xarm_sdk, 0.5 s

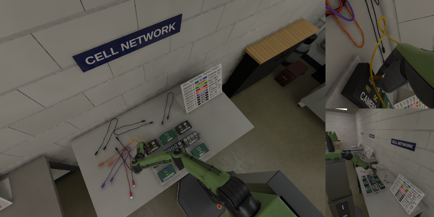R 231 -634 914, -64 4 -76, -10 -99 3, 0, tips 14 37 124, 16 57 127, 6 45 63, -10 43 55. Base. Camera 289 -386 2116, -26 -33 -91, -81 58 2
arm.set_servo_cartesian([231.0, -634.2, 913.9, 177.4, 40.0, -7.4])
arm.set_gripper_position(0)
arm.move_thumb(14.1, 37.3, 123.7)
arm.move_index(15.9, 57.4, 126.9)
arm.move_middle(6.3, 44.8, 63.0)
arm.move_ring(-10.1, 43.3, 55.4)
base.move(0.0, 0.0, 0.0)

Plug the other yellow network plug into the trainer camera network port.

arm.set_servo_cartesian([231.2, -632.8, 912.8, 177.6, 40.0, -7.3])
arm.set_gripper_position(2)
arm.move_thumb(18.3, 62.2, 113.3)
arm.move_index(22.0, 25.5, 112.5)
arm.move_middle(6.3, 44.8, 62.0)
arm.move_ring(-10.0, 42.8, 55.8)
